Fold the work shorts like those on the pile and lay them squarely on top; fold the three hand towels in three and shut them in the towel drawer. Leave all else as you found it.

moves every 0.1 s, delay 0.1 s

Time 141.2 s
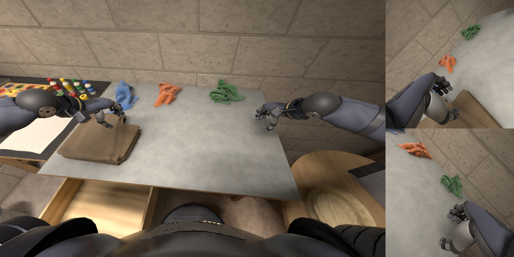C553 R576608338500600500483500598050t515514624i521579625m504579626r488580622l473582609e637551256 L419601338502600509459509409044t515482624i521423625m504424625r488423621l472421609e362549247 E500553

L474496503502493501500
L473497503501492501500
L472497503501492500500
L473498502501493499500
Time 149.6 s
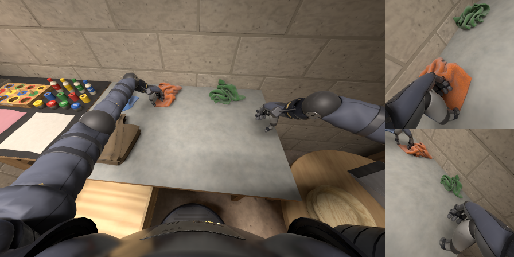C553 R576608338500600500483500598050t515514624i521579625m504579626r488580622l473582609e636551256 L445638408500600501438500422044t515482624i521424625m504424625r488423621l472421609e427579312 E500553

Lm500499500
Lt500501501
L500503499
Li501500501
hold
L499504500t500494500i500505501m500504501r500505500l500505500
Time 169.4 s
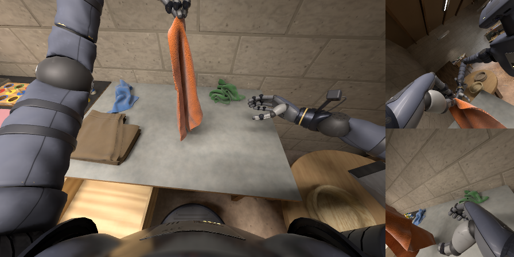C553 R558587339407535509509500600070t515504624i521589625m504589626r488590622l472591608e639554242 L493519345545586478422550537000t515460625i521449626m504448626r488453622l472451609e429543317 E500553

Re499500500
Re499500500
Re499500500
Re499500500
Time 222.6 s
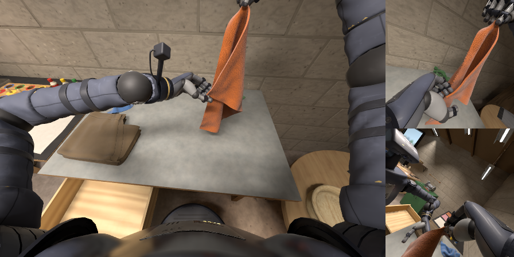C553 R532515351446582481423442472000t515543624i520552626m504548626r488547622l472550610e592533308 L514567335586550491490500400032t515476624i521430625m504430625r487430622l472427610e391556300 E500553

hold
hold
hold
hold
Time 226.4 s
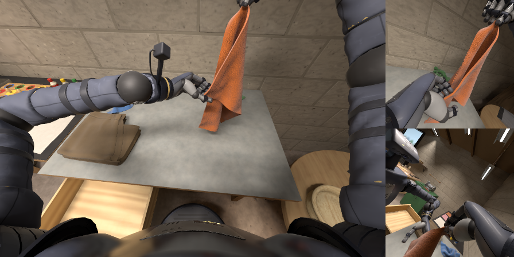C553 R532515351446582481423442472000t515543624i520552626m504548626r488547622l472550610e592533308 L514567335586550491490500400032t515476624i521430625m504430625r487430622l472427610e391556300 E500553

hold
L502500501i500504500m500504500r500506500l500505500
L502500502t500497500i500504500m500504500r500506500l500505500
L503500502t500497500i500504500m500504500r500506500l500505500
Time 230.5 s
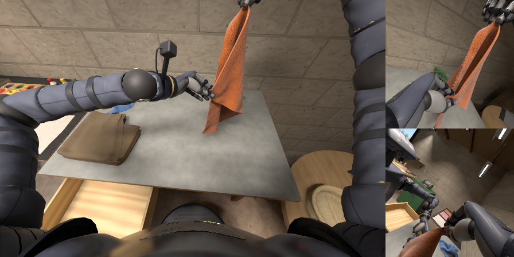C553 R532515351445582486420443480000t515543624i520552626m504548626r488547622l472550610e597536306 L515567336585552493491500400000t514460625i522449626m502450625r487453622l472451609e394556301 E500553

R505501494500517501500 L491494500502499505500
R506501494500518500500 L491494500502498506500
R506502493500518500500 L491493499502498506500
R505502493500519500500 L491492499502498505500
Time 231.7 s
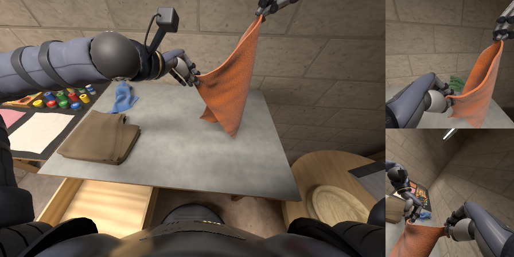C553 R541519344455584529429446546000t515544624i520552626m504547625r488547622l472550610e627539277 L503554338564576514499519402000t513459625i522449626m502450625r487453622l472451609e392536299 E500553

R508504492500518499500 L493483501507497510500
R507504492500519499500 L494483501507498509500
R506504493499519500500 L495483501507498509500
R506505494498518501500 L495483501507499509500
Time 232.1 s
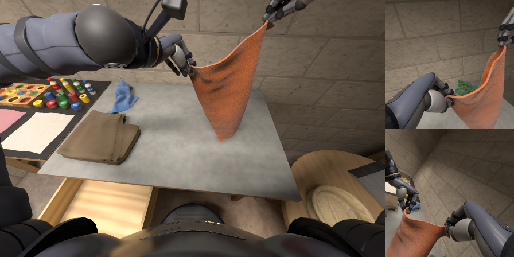C553 R544520342463585539442447562000t515544624i520552626m504547625r488547622l472550610e630538271 L500548339553581523499528404000t513459625i522448626m502450625r487453622l472451609e394531298 E500553

R505505494498518502500 L495483502507499509500e504482497
R505506494498519503500 L496483502507500509500e504482496
R505506494498519504500 L497482501507500509500
R505506495498518503500 L497482501507500509500
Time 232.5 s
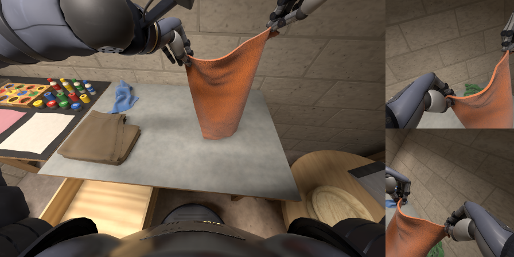C553 R547523339472585545463447576000t516544624i520552626m504546625r488547622l472550610e631537267 L497541340542585532496538407000t514459625i522448626m502450625r487453622l472451609e396524297 E500553

R504506495498518503500 L497481502507499508500
R503507495498518503500e497492503 L497481502507499508500
R503507496498517503500e496490504 L497482502507500508500
R502506496498516502500 L498483501506500508500
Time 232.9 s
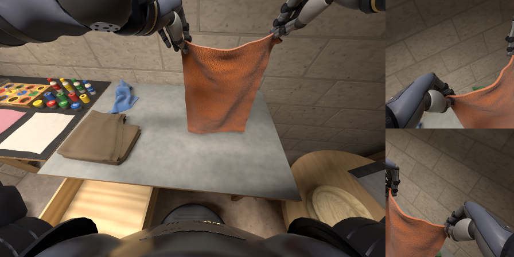C553 R549526337480585549487448584000t516544624i520552626m504546625r488547622l472550610e631534267 L496533341531586542491546412000t514459625i522448626m502450625r487453622l472451609e398518296 E500553

R501505497499513502500 L499486501505500506500
R501504498499509502500 L500491501504500504500
R501502499499505501500 L500495501
L500498500501500501500
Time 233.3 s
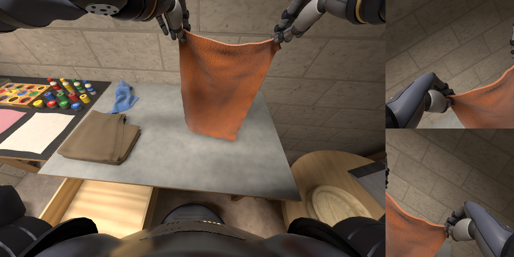C553 R550528336486585551503449586000t516544624i520552626m504546625r488547622l472550610e629531270 L495528342524585547487551415000t514459625i522448626m502450625r487453622l472451609e400514295 E500553

hold
hold
hold
hold
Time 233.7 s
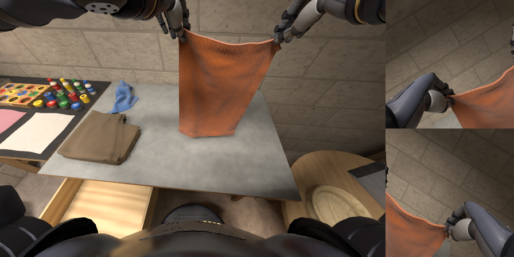C553 R550528336486585551503449586000t516544624i520552626m504546625r488547622l472550610e629531270 L495528342524585548487552415000t514459625i522448626m502450625r487453622l472451609e400514295 E500553

hold
hold
hold
hold
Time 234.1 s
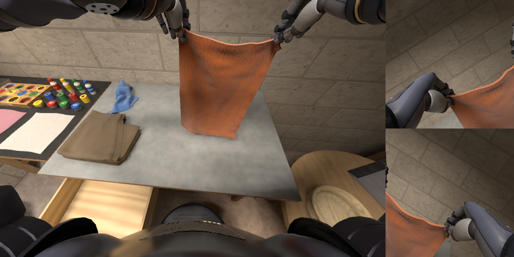C553 R550528336486585551503449586000t516544624i520552626m504546625r488547622l472550610e629531270 L495528342524585548487551415000t514459625i522448626m502450625r487453622l472451609e400514295 E500553

hold
hold
hold
hold
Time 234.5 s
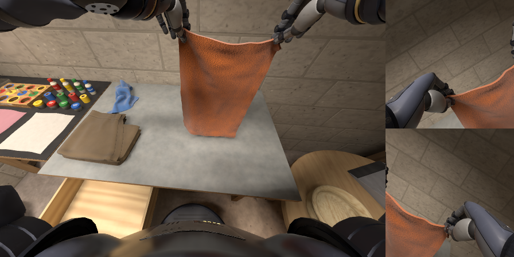C553 R550528336486585551503449586000t516544624i520552626m504546625r488547622l472550610e629531270 L495528342524585548487551415000t514459625i522448626m502450625r487453622l472451609e400514295 E500553

hold
hold
hold
hold
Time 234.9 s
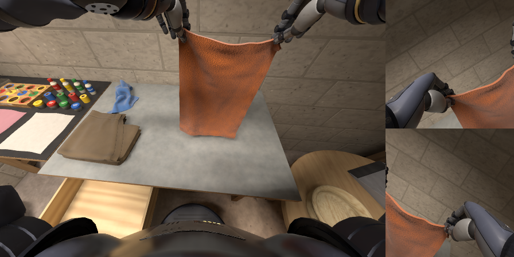C553 R550528336486585551503449586000t516544624i520552626m504546625r488547622l472550610e629531270 L495528342524585548487551415000t514459625i522448626m502450625r487453622l472451609e400514295 E500553

hold
hold
hold
hold
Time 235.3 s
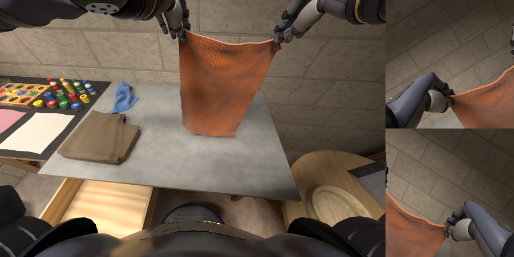C553 R550528336486585551503449586000t516544624i520552626m504546625r488547622l472550610e629531270 L495528342524585548487551415000t514459625i522448626m502450625r487453622l472451609e400514295 E500553

hold
hold
hold
hold
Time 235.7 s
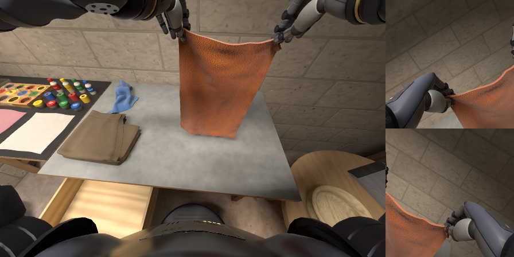C553 R550528336486585551503449586000t516544624i520552626m504546625r488547622l472550610e629531270 L495528342524585548487551415000t514459625i522448626m502450625r487453622l472451609e400514295 E500553

hold
hold
hold
hold
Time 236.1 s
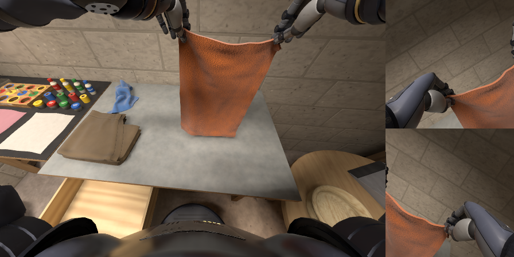C553 R550528336486585551503449586000t516544624i520552626m504546625r488547622l472550610e629531270 L495528342524585548487551415000t514459625i522448626m502450625r487453622l472451609e400514295 E500553

hold
hold
hold
hold
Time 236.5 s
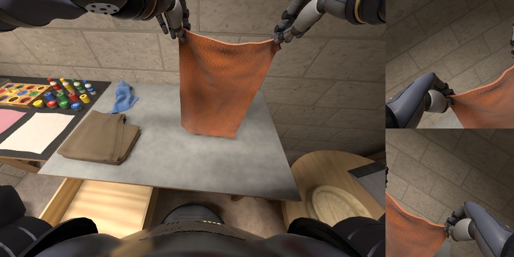C553 R550528336486585551503449586000t516544624i520552626m504546625r488547622l472550610e629531270 L495528342524585548487551415000t514459625i522448626m502450625r487453622l472451609e400514295 E500553

hold
hold
hold
hold
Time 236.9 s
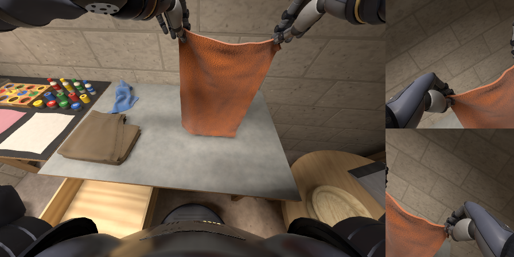C553 R550528336486585551503449586000t516544624i520552626m504546625r488547622l472550610e629531270 L495528342524585548487551415000t514459625i522448626m502450625r487453622l472451609e400514295 E500553

hold
hold
hold
hold
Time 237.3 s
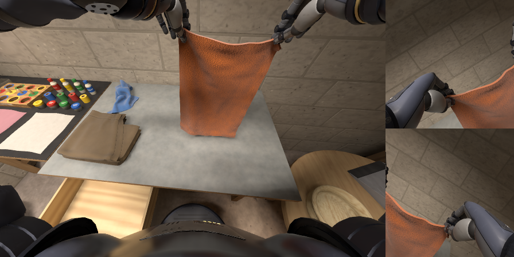C553 R550528336486585551503449586000t516544624i520552626m504546625r488547622l472550610e629531270 L495528342524585548487551415000t514459625i522448626m502450625r487453622l472451609e400514295 E500553

hold
hold
hold
hold
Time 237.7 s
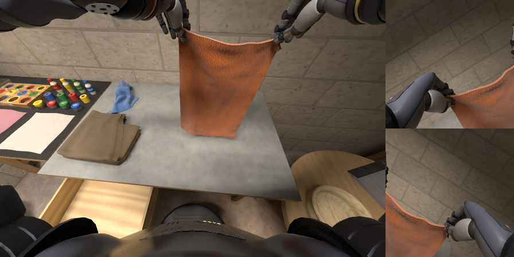C553 R550528336486585551503449586000t516544624i520552626m504546625r488547622l472550610e629531270 L495528342524585548487551415000t514459625i522448626m502450625r487453622l472451609e400514295 E500553

hold
hold
hold
hold
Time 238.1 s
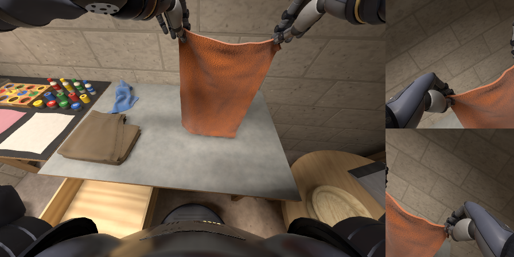C553 R550528336486585551503449586000t516544624i520552626m504546625r488547622l472550610e629531270 L495528342524585548487551415000t514459625i522448626m502450625r487453622l472451609e400514295 E500553

hold
R501500500 L499505501
R503501501 L499510502
R504503503 L500515504
R503506506501500500500 L501519506499500500500e499507503
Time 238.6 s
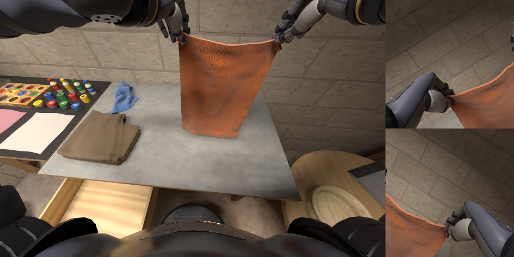C553 R551529337486585551503449586000t516544624i520552626m504546625r488547622l472550610e629532270 L495532343524585548487552415000t514459625i522448626m502450625r487453622l472451609e400516296 E500553

R502512510 L501521510e499508504
R502518513 L501520513
R502520516 L501520516
R502520518 L501519518
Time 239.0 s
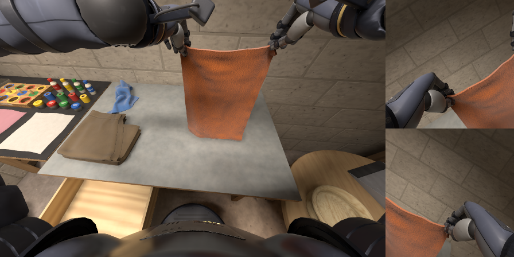C553 R552535342486585551503449586000t516544624i520552626m504546625r488547622l472550610e630535270 L495541348524585547487551415000t514459625i522448626m502450625r487453622l472451609e400520298 E500553

R502518519 L502517519
R502516520 L502516519
R502516520 L502516520
R502516520 L501516520e503510506
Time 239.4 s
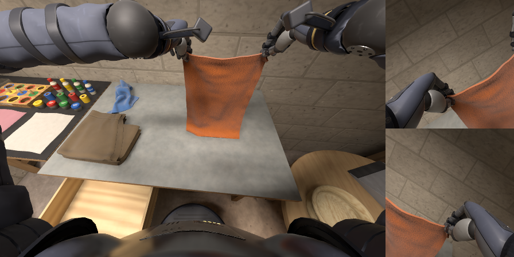C553 R553542350486585551503449586000t516544624i520552626m504546625r488547622l472550610e630538271 L496547355523585547487551415000t514459625i522448626m502450625r487453622l472451609e401524301 E500553

R502516519 L501516520e503508505
R502516519e498502504 L502516519
R502516519e497504506 L502516518
R502515519e496504507 L502517519
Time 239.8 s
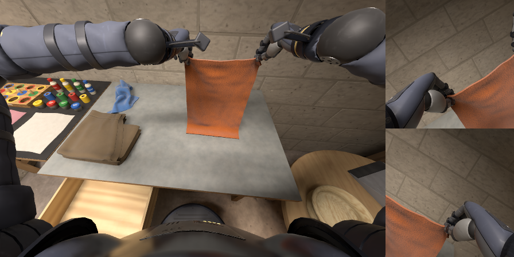C553 R554549359486585551503449586000t516544624i520552626m504546625r488547622l472550610e629541274 L497555365523585547487551415000t514459625i522448626m502450625r487453622l472451609e403529304 E500553

R501517519 L502517519
R502517519 L501517519
R502517519 L501517518
R502517518 L502517519
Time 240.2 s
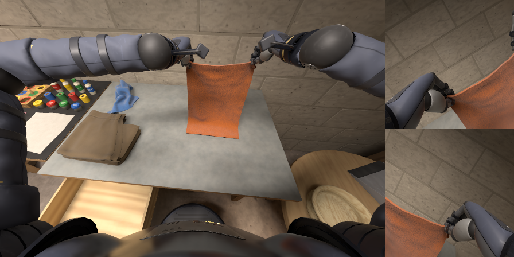C553 R555556367486585551503449586000t516544624i520552626m504546625r488547622l472550610e628543276 L498561372523585547487551415000t514459625i522448626m502450625r487453622l472451609e404533306 E500553

R502517518 L502517519
R502517519 L502517518
R502517519 L501517518e507507505
R501517518 L501517518
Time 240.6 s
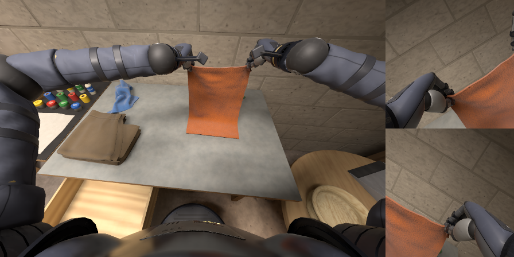C553 R555563375486585551503449586000t516544624i520552626m504546625r488547622l472550610e626546280 L499569380524585547487551415000t514459625i522448626m502450625r487453622l472451609e407538309 E500553

R502517516 L501516517
R502515515 L502515515
R501511513 L501512512
R501508509 L500509509
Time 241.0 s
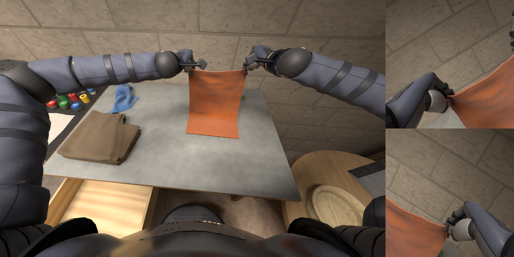C553 R556570382486585551503449586000t516544624i520552626m504546625r488547622l472550610e624549283 L499576387523585547487551415000t514459625i522448626m502450625r487453622l472451609e410542311 E500553

R500504504 L500505504
hold
hold
hold
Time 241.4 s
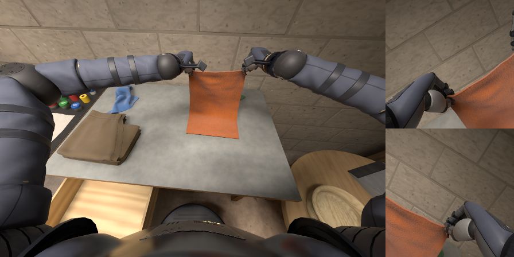C553 R556572384486585551503449586000t516544624i520552626m504546625r488547622l472550610e623550284 L499578389524585547487551415000t514459625i522448626m502450625r487453622l472451609e411544311 E500553

hold
hold
hold
hold
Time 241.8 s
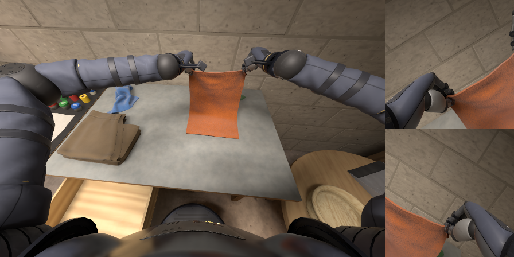C553 R556572384486585551503448586000t516544624i520552626m504546625r488547622l472550610e623550284 L499578389524585547487551415000t514459625i522448626m502450625r487453622l472451609e411544311 E500553

hold
hold
hold
B498500500
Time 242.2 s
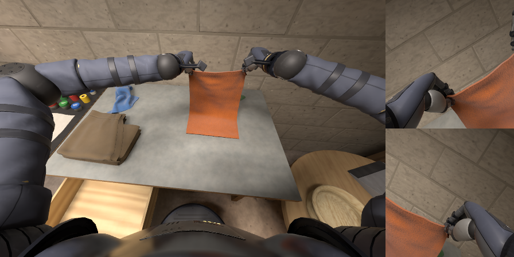C553 R556572384486585551503448586000t516544624i520552626m504546625r488547622l472550610e623550284 L499578389524585547487551415000t514459625i522448626m502450625r487453622l472451609e411544311 E500553

B489500500
B474500500
B460500500
L500495493 B453500500
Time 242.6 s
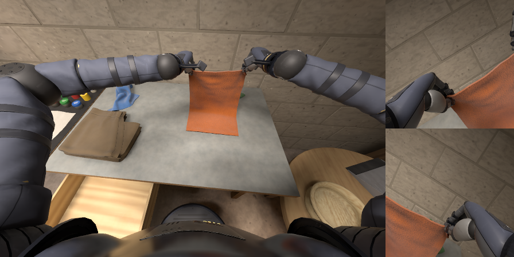C554 R556573383486585551503449586000t516544624i520552626m504546625r488547622l472550610e623550284 L499579388524585546487550414000t514459625i522448626m502450625r487453622l472451609e411544311 E500553

B454500500
B463500500
B480500500
hold
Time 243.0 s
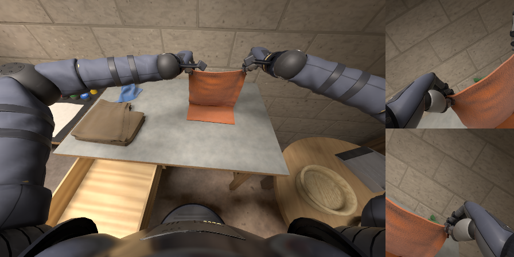C553 R556571384486584552503448585000t516544624i520552626m504546625r488547622l472550610e623550288 L499576389524585548487551415000t514459625i522448626m502450625r487453622l472451609e411544315 E500553

hold
hold
hold
hold
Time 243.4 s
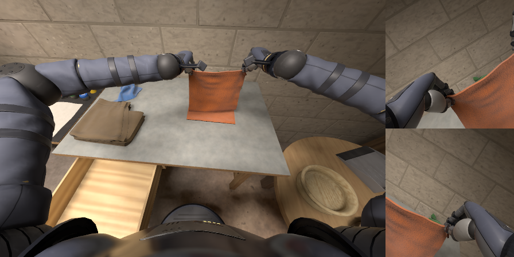C553 R556572383486585551503449586000t516544624i520552626m504546625r488547622l472550610e623550284 L499578389524585547487551415000t514459625i522448626m502450625r487453622l472451609e411544311 E500553

hold
hold
hold
hold
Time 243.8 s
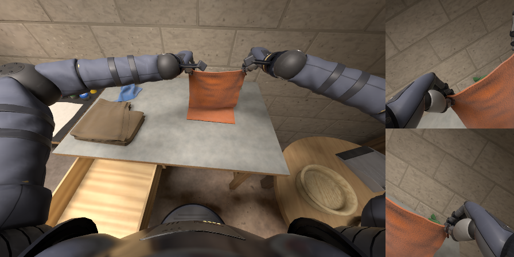C553 R556572384486585551503449586000t516544624i520552626m504546625r488547622l472550610e623550284 L499578389524585547487551415000t514459625i522448626m502450625r487453622l472451609e411544311 E500553

hold
hold
hold
R499502495501500500500 L499502496501500500500
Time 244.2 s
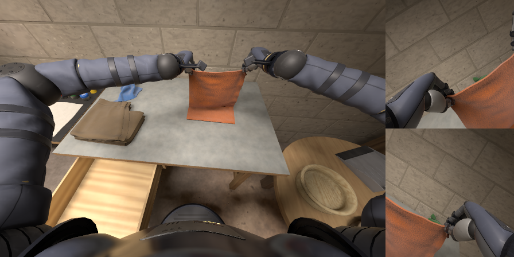C553 R556572384486585551503448586000t516544624i520552626m504546625r488547622l472550610e623550284 L499577389524585547487551415000t514459625i522448626m502450625r487453622l472451609e411544312 E500553

R498503489 L499503490
R497505482502501500500 L498504485502500499500
R497507479503501500500 L497506481503500499500
R497510477504501500500 L496509479504499499500
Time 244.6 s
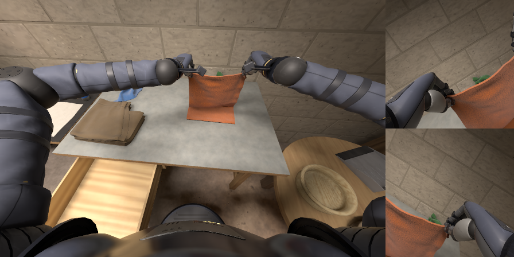C553 R555574377487583554504446584000t516544624i520552626m504546625r488547622l472550610e626552281 L499579383524583550487553416000t514459625i522448626m502450625r487453622l472451609e408547310 E500553

R496512476504500500500 L497510479504499499500e491508496
R496513475503500501500 L497512479504499499500
R497513475503501501500 L498512478504500499500
R497513476503501500500 L497512479503500499500
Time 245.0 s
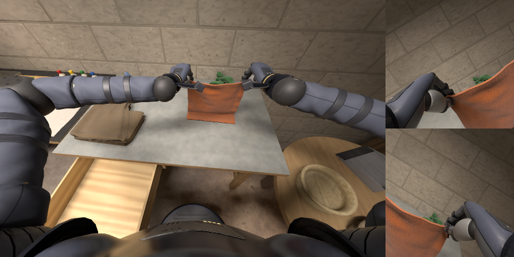C553 R554578368486580558504442581000t516544624i520552626m504546625r488547622l472550610e628555277 L497583376525580555489558419000t514459625i522448626m502450625r487453622l472451609e405549309 E500553

R496514478504500500500 L497513480503500500500
R497515478504500500500e503507491 L498514480503499500500
R498516479503501500500e504505492 L498514481503499499500
R498517480503501501500 L498515482503500499500
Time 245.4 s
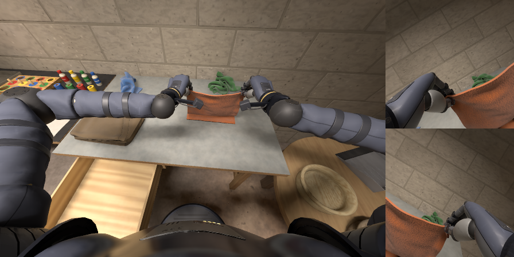C553 R553585358487576563505437577000t516544624i520552626m504546625r488547622l472550610e630559272 L496589366525577559491563423000t514459625i522448626m502450625r487453622l472451609e402557307 E500553

R498519480 L498517482503500499500e497513497
R498519480502500500500 L499518482503499499500e500512499
R498520481503500500500 L499519482503499500500
R498521482503500500500 L499519483503500500500
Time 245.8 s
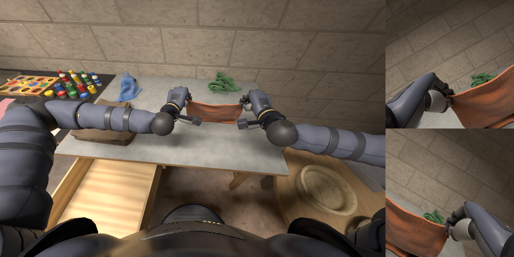C553 R552593349487574566506434575000t516543624i520552626m504546625r488547622l472550610e631563269 L496597358525574563492566425000t514459625i522448626m502450625r487453622l472451609e402563306 E500553

R498521483503501500500 L498519484503500499500
R498522483503501500500 L498521484502500499500
R498523483503500500500 L498521484502500499500
R498522484502500500500 L499521485502499500500e504515498
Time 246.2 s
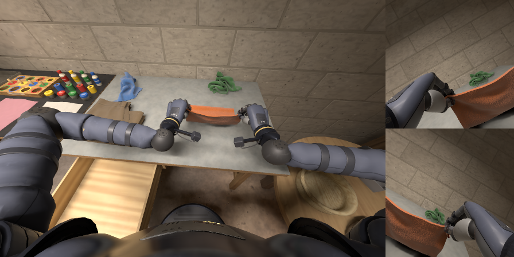C553 R551601343487571569507431572000t516544624i520552626m504546625r488547622l472550610e631567267 L495604352526571565492569428000t514459625i522448626m502450625r487453622l472451609e401569305 E500553

R498522484502500500500 L499521486502499500500
R499523486 L499521487502500500500
R499524486501500500500e497510500 L498521487
R499523487 L499521488501500499500
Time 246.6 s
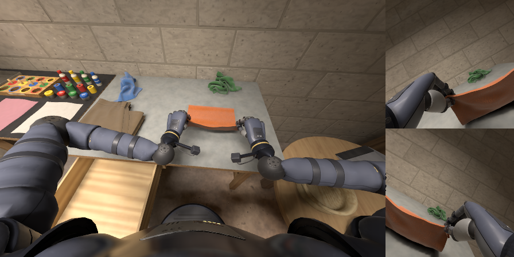C553 R550611337487569571507429570000t516544624i520552626m504546625r488547622l472550610e631573266 L494613347526569567493571430000t514459625i522448626m502450625r487453622l472451609e402576303 E500553

R498523487501500500500 L499522488501500499500e504514496
R499523489501500500500 L499521489501500500500e504512497
R499522490501500500500 L499519491501500500500e504511497
R499517492501500500500 L499516493501500500500
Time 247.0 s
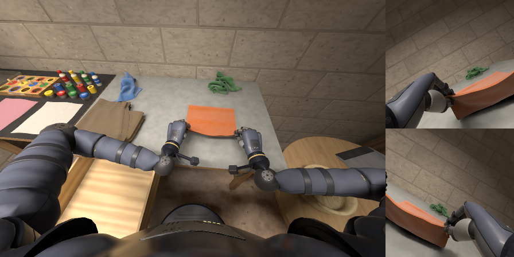C553 R550621331487568572507428569000t516544624i520552626m504546625r488547622l472550610e629577266 L494622342526568568493572431000t514459625i522448626m502450625r487453622l472451609e403582301 E500553

R499512494 L500511495
R500507497 L500506497
hold
hold
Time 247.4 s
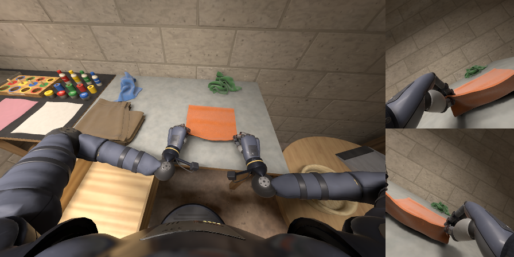C553 R550626329487568573507428569000t516544624i520552626m504546625r488547622l472550610e628581265 L494626340527567569494573431000t514459625i522448626m502450625r487453622l472451609e404585300 E500553

hold
R501493506 L500495504
R502486511 L500489510
R502479517499500500500 L501482516499500500500
R502474521498500500500 L501478520498500500500
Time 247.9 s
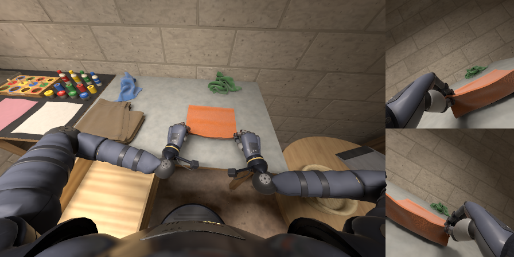C553 R550623332487568573507428569000t516544624i520552626m504546625r488547622l472550610e629579266 L494624342526567569494573431000t514459625i522448626m502450625r487453622l472451609e403584301 E500553

R503470525498500501500 L501475523498500501500e498478508
R503469528498500501500 L501474526498500501500e499475509
R504469530498500500500 L502473527497500500500e500476508
R504470531497500500500 L502474528497500501500e500477507
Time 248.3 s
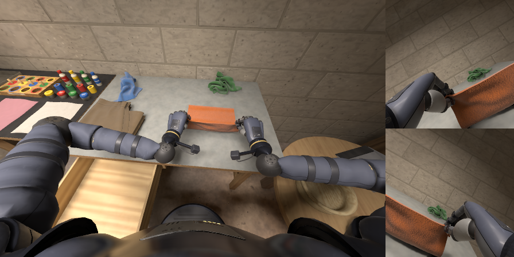C553 R551611342487570570507430571000t516544624i520552626m504547625r488547622l472550610e630572267 L495614352526570567493570429000t514459625i522448626m502450625r487453622l472451609e403575304 E500553

R503471531497500500500 L502473529497500501500e500478506
R503471532496499499500 L503473529496501501500e501476506
R503472533495499499500 L503474529495501501500e502475506
R503472534496499500500 L503474531495500501500e504476506
